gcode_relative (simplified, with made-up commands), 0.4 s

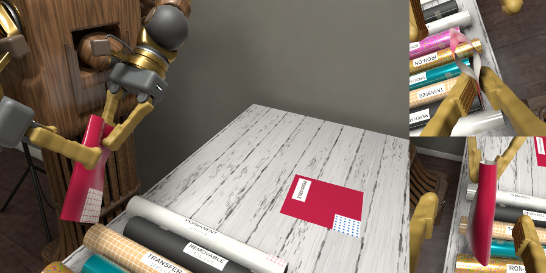R 449 -312 222, 0 71 -70, 100 0 0, 85. L 448 -241 199, 0 -71 -71, -100 0 0, 2. Camera 825 -516 451, -50 72 -48, 81 58 1

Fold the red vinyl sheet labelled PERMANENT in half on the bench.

T1 G91 G1 X-0.1 Y15.8 Z-31.0 A-0.2 B0.0 C0.1 S51.8
T2 G91 G1 X0.0 Y0.0 Z0.0 A0.0 B0.0 C0.0 S0.2
